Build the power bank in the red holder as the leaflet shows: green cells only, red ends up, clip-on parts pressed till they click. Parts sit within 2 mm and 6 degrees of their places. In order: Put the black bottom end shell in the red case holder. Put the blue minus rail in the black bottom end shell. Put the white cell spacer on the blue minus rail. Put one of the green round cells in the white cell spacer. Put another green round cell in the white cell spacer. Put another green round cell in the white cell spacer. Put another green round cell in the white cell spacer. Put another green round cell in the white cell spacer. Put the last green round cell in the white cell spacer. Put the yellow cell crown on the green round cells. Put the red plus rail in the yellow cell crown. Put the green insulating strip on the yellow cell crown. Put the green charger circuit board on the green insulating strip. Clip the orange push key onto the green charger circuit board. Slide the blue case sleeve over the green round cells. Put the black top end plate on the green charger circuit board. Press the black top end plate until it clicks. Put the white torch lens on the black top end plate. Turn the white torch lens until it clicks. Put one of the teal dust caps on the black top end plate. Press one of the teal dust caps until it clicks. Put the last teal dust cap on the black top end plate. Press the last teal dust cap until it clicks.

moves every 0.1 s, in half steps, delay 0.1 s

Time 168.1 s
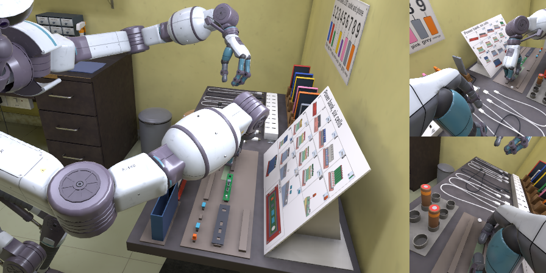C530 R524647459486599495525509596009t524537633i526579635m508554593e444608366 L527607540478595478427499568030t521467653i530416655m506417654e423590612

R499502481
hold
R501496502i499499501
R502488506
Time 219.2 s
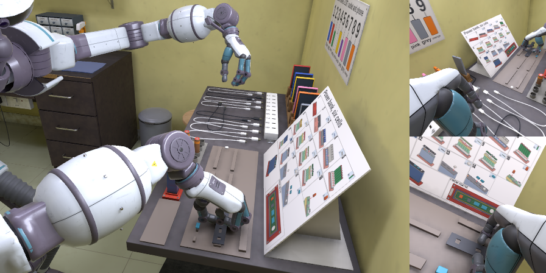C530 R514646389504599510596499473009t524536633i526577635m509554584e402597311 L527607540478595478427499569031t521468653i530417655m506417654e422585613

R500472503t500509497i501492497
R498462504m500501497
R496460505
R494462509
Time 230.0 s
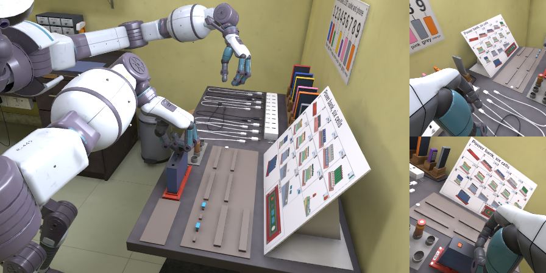C530 R485622433507600498596493472000t524548633i528565635m509554586e426582331 L527607540478595478427499569031t521468653i530417655m506417654e422585613

hold
R501494502
R505478507
R514472517500506500500i500499499
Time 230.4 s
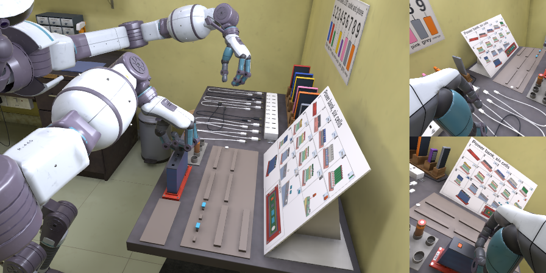C530 R485622434507600498596493472000t524548633i528565635m509554586e426581331 L527607540478595478427499569031t521468653i530417655m506417654e422585613

R531488537503522500500t500498500i499503500m500500502e542480554
R546512556503538500500t500494500i499509500m500500503e561466584
R559528571503546500500t500492501i498512500m500502505e568442609
R565536576503548498500t500493500i499509500m500500503e563428619
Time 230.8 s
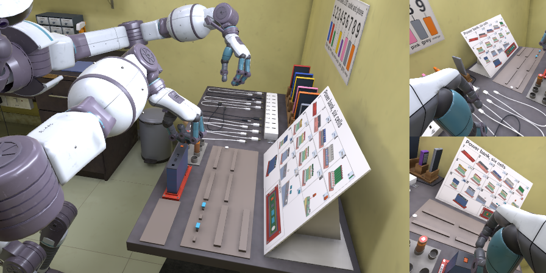C530 R491619440506600499591494458000t524546633i527568635m509554588e434577341 L527607540478595479427499569031t521468653i530417655m506417654e422585613

R565536576503548498500m500500503e555420628
R564536575503548498500e547424638 Le498498501
R567534575503548498500m500500502e544460640
R566536578503546498500e542506637
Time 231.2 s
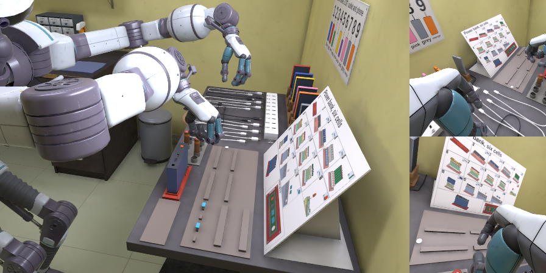C530 R504627457506600500571496430007t524539633i526577635m509555592e445562368 L527607540478595479427499569031t521468653i530417655m506417654e422584613

R566536578503546498500e534520632
R562536571503544498500
R549538561503538498500e521566600
R534540542502528496500e514566573
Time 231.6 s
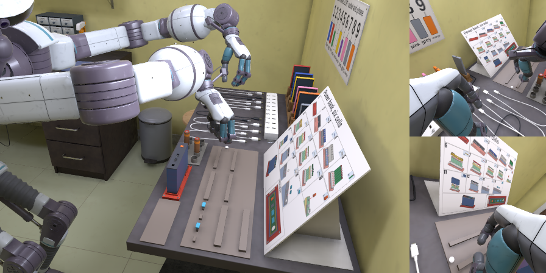C530 R518635473506600501543498410007t524539633i526577635m509554593e453565396 L527608540478595479427499569031t521468653i530417655m506417654e422584613

R518544522
R507536507
R501520502502500499500
hold
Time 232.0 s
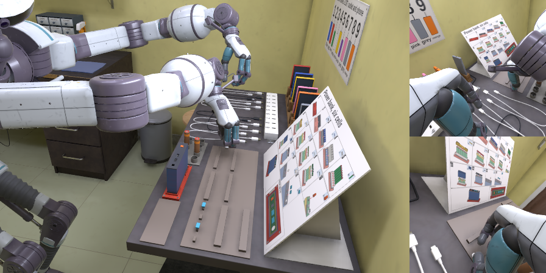C530 R523643479507600500531498405007t524539633i526577635m509554593e455575407 L527607540478595479427499569031t521468653i530417655m506417654e422584613

hold
R497508500
R496516501
R496520501
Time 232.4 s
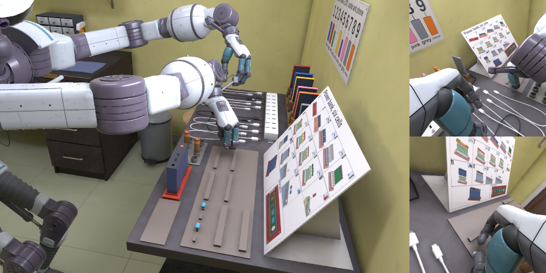C530 R523644479507600501531499405007t524539633i526577635m509554593e455576407 L527607540478595478427499569031t521468653i530417655m506417654e422584613

R498516501
hold
hold
R500500500t500502500i500498500
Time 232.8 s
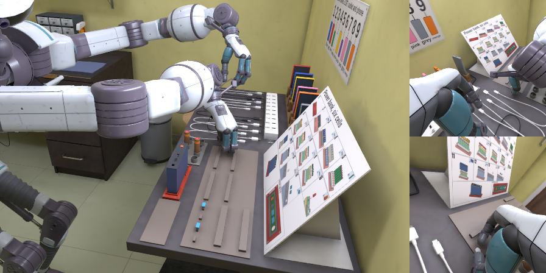C530 R522647479507600501531499405007t524539633i526577635m509554593e455578407 L527607540478595478427499569031t521468653i530417655m506417654e422584613

Rt500505500i500495500
Rt500505500
Ri500495500
Rt500503500i500495500
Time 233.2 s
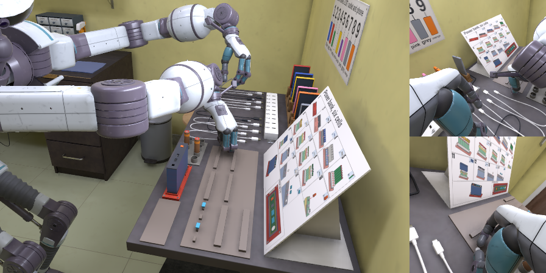C530 R522647479507600501531499405000t524543633i527573636m509554593e455578407 L527607540478595478427499569031t521468653i530417655m506417654e422584613

Rt500503500i501495500
Rt500499500i500499500
Rt501501499i501498498m500500499
Rt501502498i501497497m500499496
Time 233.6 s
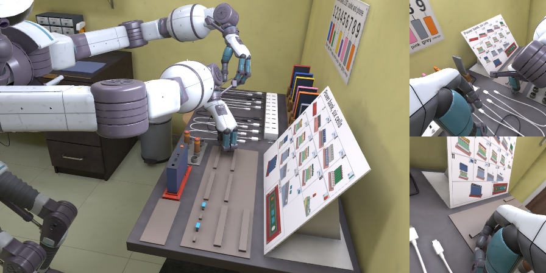C530 R522647479507600501531499405000t524544633i527570636m509554593e455578407 L527607540478595478427499569031t521468653i530417655m506417654e422584613

hold
Rt500504498i500496499m500500496
Rt500505498m500500496
Ri501495498m500500496
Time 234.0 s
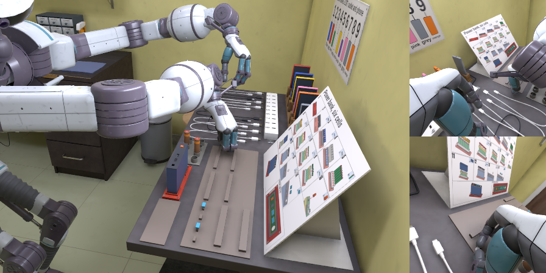C530 R522647479507600501531499405000t524544633i527569635m509554588e455578407 L527607540478595478427499569031t521468653i530417655m506417654e422584613

R500498500m500500496
R500486500
R500470500m500500496
R498462497
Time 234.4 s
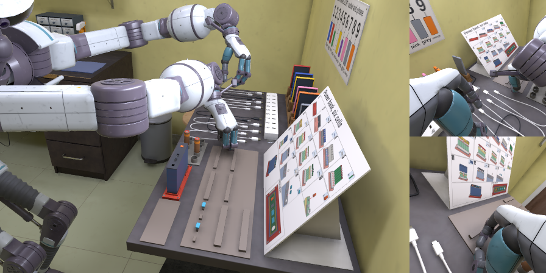C530 R522645479507600501531499405000t524544633i528569636m509554583e455577406 L527607540478595478427499569031t521468653i530417655m506417654e422584613

R495460493t501505498m500501497e496474488
R494462487e497472485
R491464484
R486468480500498500500m500501499
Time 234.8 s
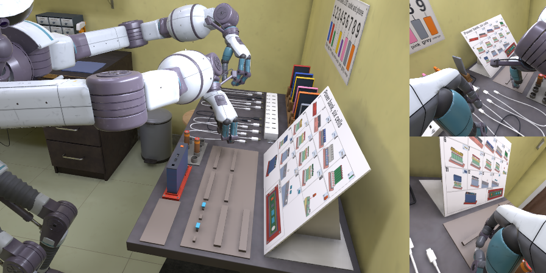C530 R521637477507600501531499405000t524544633i528569636m509555580e454572404 L527607540478595478427499569031t521468653i530417655m506417654e422584613

R484472477500494500500
R478476464500480500500e487450443
R469476451500464503500e478432416
R455472432500456503500e469444385
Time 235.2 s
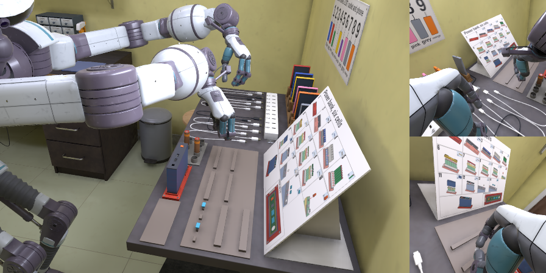C530 R517631471508600502541498409000t524544633i528569636m509556579e453566396 L528608540478595478427499569031t521468653i530417655m506417654e422584613

R443474418501454502500e458460363
R442470409500454500500
R439474409501456502500 L499502498500500500500
R440474410501456502500e430482361
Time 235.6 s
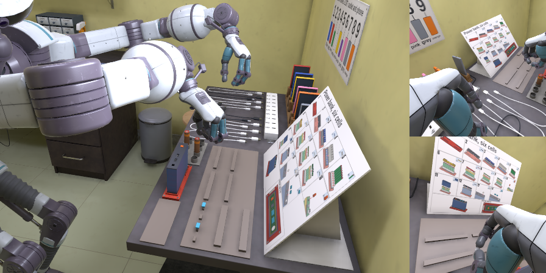C530 R506626454507600503569497427000t524544633i528569636m509556579e445556370 L527607540478595478427499569031t521468653i530417655m506417654e422584613

R440472410501454502500e420488363
R438472411500454503500e414512362
R440472410500456503500e406518368
R445476414501456502500e397512379
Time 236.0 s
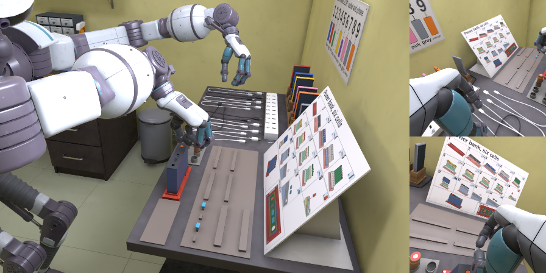C530 R493620436505600505589497454000t524544633i528569636m509556579e429555341 L527607540478595478427499569031t521468653i530417655m506417654e422584613

R450482425501458502500
R461496444501470502500
R475512461501482502500
R487530478501492502500
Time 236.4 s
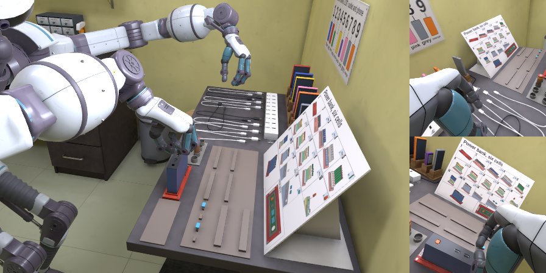C530 R483617421504600506598497478000t524544633i528569636m509556579e410558319 L527607540478595478427499569031t521468653i530417655m506417654e422585613

R496534491
R499524498
hold
hold
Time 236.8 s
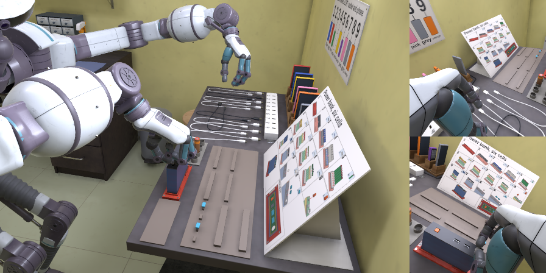C530 R482623419503600507598498480000t524544633i528569636m509556579e406563315 L527607540478595478427499569031t521468653i530417655m506417654e422585613

Rt502506498i500496498
hold
R500502500
R501504502e500494500
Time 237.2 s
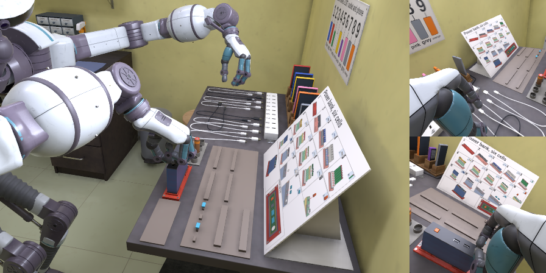C530 R482623419504600507598498480000t525544633i527570636m509556579e406563315 L527607540478595478427499569031t521468653i530417655m506417654e422585613

R500504503
R498504501
hold
hold
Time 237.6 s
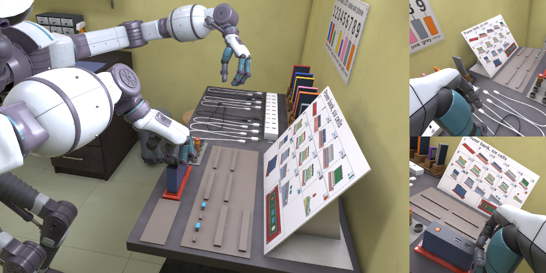C530 R482624420504600506598498480000t525544633i527570636m509556579e407562316 L527607540478595478427499569031t521468653i530417655m506417654e422584613

hold
Rt501503498i501496498
R500500500500498500500t500502499i500498499m500499502
R502500499500492500500m500499503
R502500499500486500500m500499504
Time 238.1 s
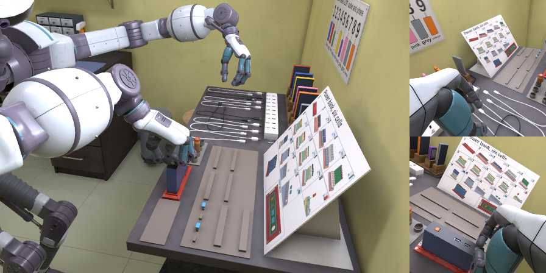C530 R482624420504600507598498481000t525544633i527570636m509556580e406562315 L527607540478595478427499569031t521468653i530417655m506417654e422584613

R502500499500484500500
R502500499500488500500
R501500502502500499500
R500500503502512499500
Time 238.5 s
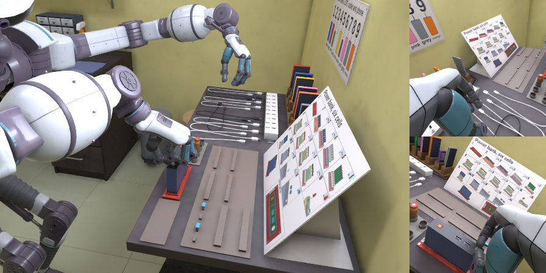C530 R482624419503600506599498490000t525544633i527570636m509555583e404563314 L527607540478595478427499569031t521468653i530417655m506417654e422584613

R500500503500524500500m500500501
R500500503498530501500e528486522
R498500501500526500500t500503498i500497498
R497500502500516500500i501496498m500500499
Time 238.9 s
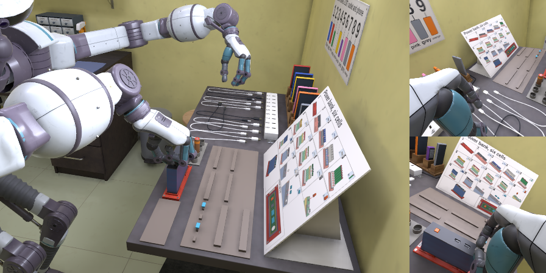C530 R482624420504600507597498476000t525544633i527570636m509554584e408562316 L527607540478595478427499569031t521468653i530417655m506417654e422584613

R497502500498502501500t501504498m500501498
R499500498497490500500t501503498m500501497
R502500499500484500500t501504498
R502500499500484500500t500503499i500497499
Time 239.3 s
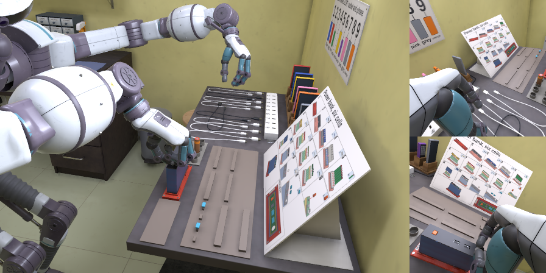C530 R482624420504600506596498472000t525544633i527570636m509555582e408562317 L527607540478595478427499569031t521468653i530417655m506417654e422584613

R502500499500490500500t500502499i500498499m500499501
Rm500499502
Rm500499503
Rm500500502
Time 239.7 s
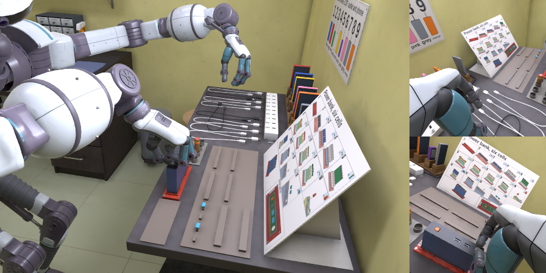C530 R482624419504600506598498480000t525544633i527570636m509555582e407563315 L527607540478595478427499569031t521468653i530417655m506417654e422584613

hold
R500496500
R500492500e497490500
hold
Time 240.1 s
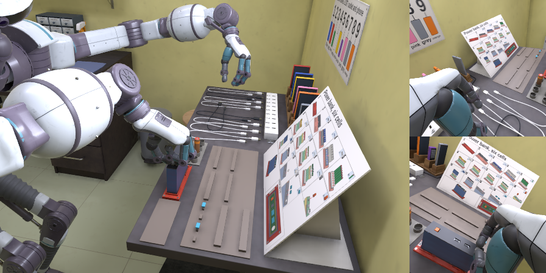C530 R482623419504600506598498480000t525544633i527570636m509554584e407563315 L527607540478595478427499569031t521468653i530417655m506417654e422584613

hold
hold
hold
R501502502
R501504502
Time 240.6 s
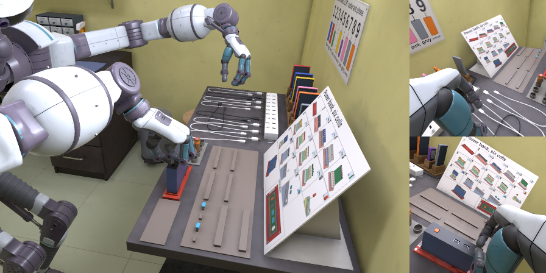C530 R482623419504600506598498480000t525544633i527570636m509554584e406562315 L527607540478595478427499569031t521468653i530417655m506417654e422584613

R500506500
R500506500
hold
hold
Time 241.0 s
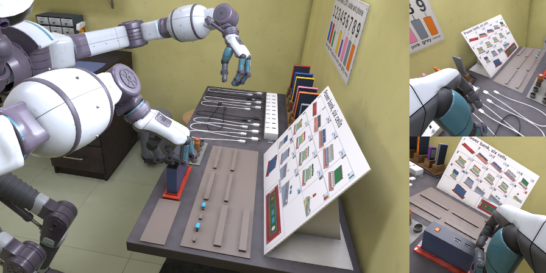C530 R482624420504600506598498480000t525544633i527570636m509554584e407562316 L527607540478595478427499569031t521468653i530417655m506417654e422584613

hold
R500500500500492500500
R499500498500484500500
R500500497500482500500
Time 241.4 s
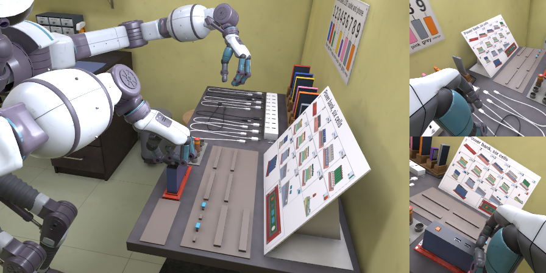C530 R482624420504600506599498483000t525544633i527570636m509554584e406563315 L527607540478595478427499569031t521468653i530417655m506417654e422584613

R502500499500486500500
R501500502500500500500
R500500503502514499500m500500501
R500500503500524500500e521486520
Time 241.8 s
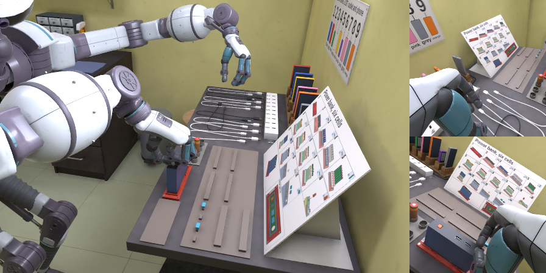C530 R482624420503600506599497488000t525544633i527570636m509554584e405564314 L527607540478595478427499569031t521468653i530417655m506417654e422584613

R498502501500528500500t500502499
R498500501500526500500t500503499i501497499
R498500501500516500500i501496498m500500499
R498500501498502501500m500501497
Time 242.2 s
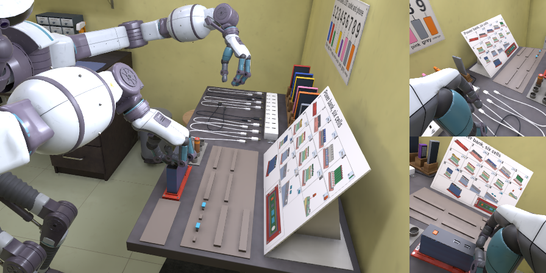C530 R482624420505600507596498471000t524544633i527570636m509554585e408562317 L527607540478595478427499569031t521468653i530417655m506417654e422584613

R499500498498490501500t501504498m500500497
R502500499500484500500m500500497
R502500499500484500500m500501497
Rm500501498
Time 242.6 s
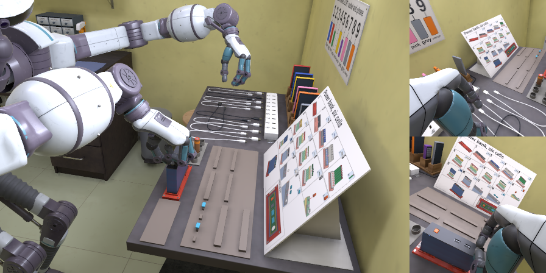C530 R482624420504600506597498477000t524544633i527570636m509555581e408562316 L527607540478595478427499569031t521468653i530417655m506417654e422584613

Rt500502499i500498499m500500501
Rm500499503
Rm500499503
Rm500500503
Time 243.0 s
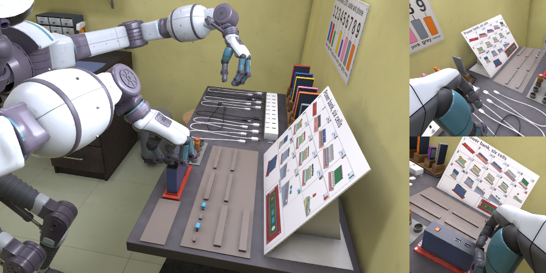C530 R482624420504600506598498480000t524544633i527570636m509555582e407563315 L527607540478595478427499569031t521468653i530417655m506417654e422584613

R500496500
R500492500
R500492500
hold
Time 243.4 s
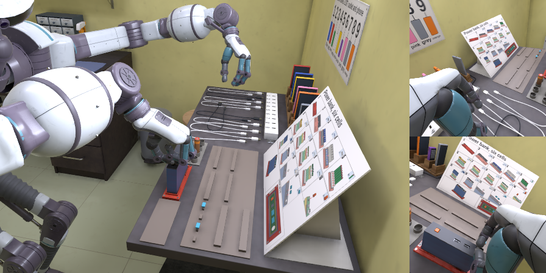C530 R482623420504600506598498480000t524544633i527570636m509555584e407562315 L527607540478595478427499569031t521468653i530417655m506417654e422584613

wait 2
R501502502
R501504502
R500508500e499498498
R500508500e499498498
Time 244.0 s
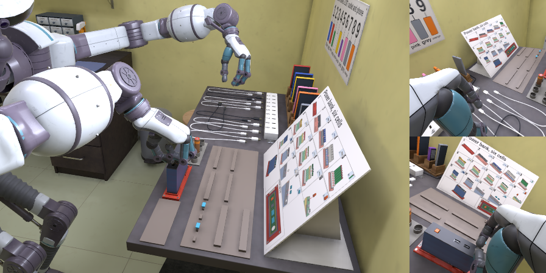C530 R482623420504600506598498480000t524544633i527570636m509555584e407563316 L527607540478595478427499569031t521468653i530417655m506417654e422584613

R500504500
R500502500
hold
hold
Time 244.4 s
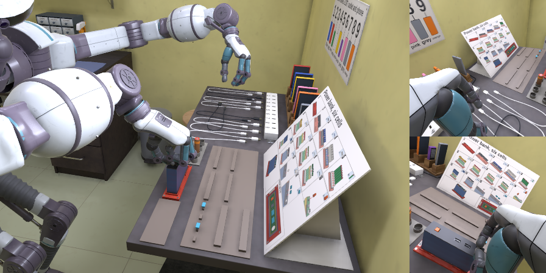C530 R482624420504600506598498480000t524544633i527570636m509555584e407562316 L527607540478595478427499569031t521468653i530417655m506417654e422584613

R500502500500492500500
R502502499500484500500
R502502499500482500500
R502500499500486500500t500503499i501497499
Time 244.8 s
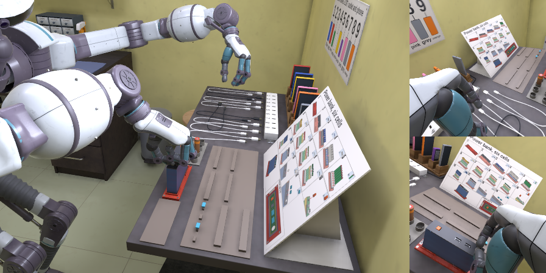C530 R482624420503600506599498485000t524544633i527570636m509555584e406563315 L527607540478595478427499569031t521468653i530417655m506417654e422584613

R500502500500500500500t500504498m500500499
R501502502502514499500t500503499m500500498
R500502503500524500500m500500499e520486518
R500502503500528500500
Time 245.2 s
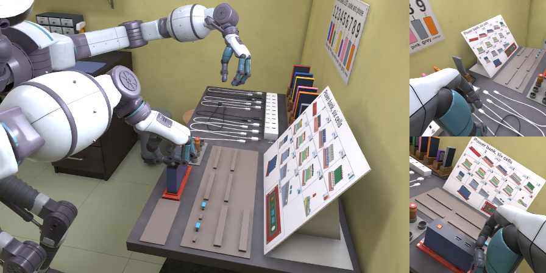C530 R482624419504600507599497486000t524544633i528570636m509555583e405564314 L527607540478595478427499569031t521468653i530417655m506417654e422584613

R497500502500526500500t501504498
R498502501500516500500i500496498m500500498
R499502498498502501500t501505498m500500497
R499502498498490501500i501495498
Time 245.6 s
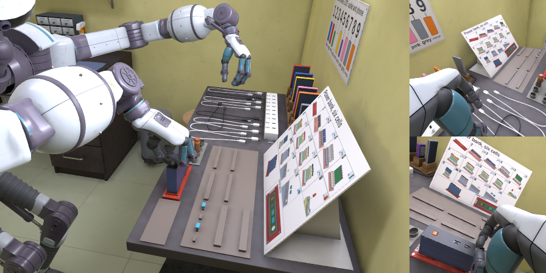C530 R482624420505600507595497470000t524544633i528570636m509555583e409562317 L527607540478595478427499569031t521468653i530417655m506417654e422585613

R500502500500486500500m500501498
R502502499500484500500
hold
hold
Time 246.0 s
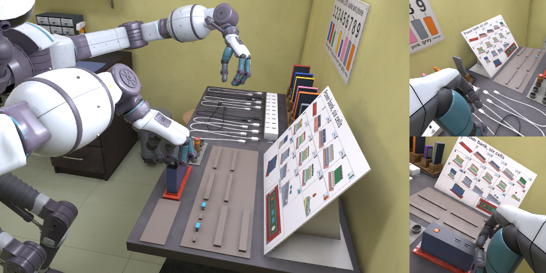C530 R482624420504600506598498478000t524544633i528569636m509556579e407563316 L527607540478595478427499569031t521468653i530417655m506417654e422585613

hold
Rt500503499i500498499
Rt501500500i500499500
Rt500499500i500501500
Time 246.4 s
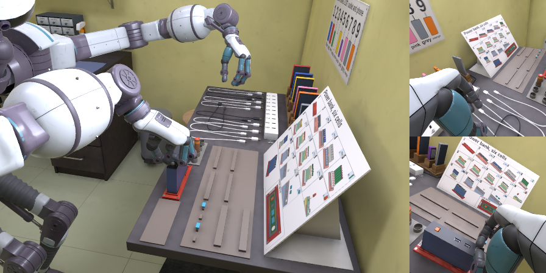C530 R482624419504600506598498480000t524544633i528569636m509556579e407563315 L527607540478595478427499569031t521468653i530417655m506417654e422585613

hold
Rt500498500i500502500
Rt500498500i500502500
Rt500496500i500504500
Rt500498500i499505500m500499505
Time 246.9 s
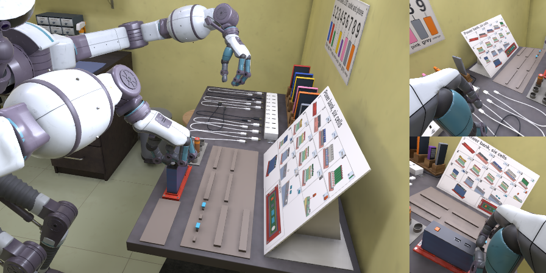C530 R482624419504600506598498480002t524542633i528571636m509556579e407563315 L527607540478595478427499569031t521468653i530417655m506417654e422585613

Rt500500499i499503500m500498509
Rt500501500m500498509
Rm500500507
Rm500500505
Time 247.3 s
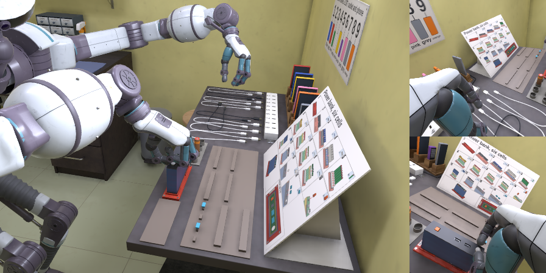C530 R482624419504600506598498480004t524540633i527575636m509554588e407563315 L527607540478595478427499569031t521468653i530417655m506417654e422585613

hold
hold
R500492500
R500484500497500500500
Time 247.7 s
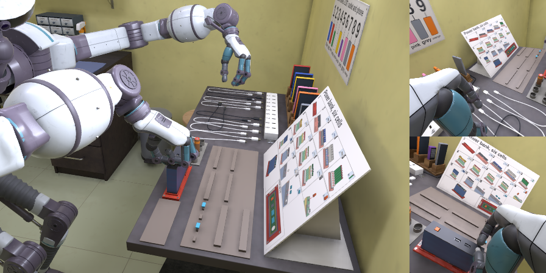C530 R482624419504600506598498480004t524541633i527575636m509554592e407563315 L527607540478595478427499569031t521468653i530417655m506417654e422585613

R500486500493500497500
R500494500492500496500
R500500500491500497500
R500502497491500497500
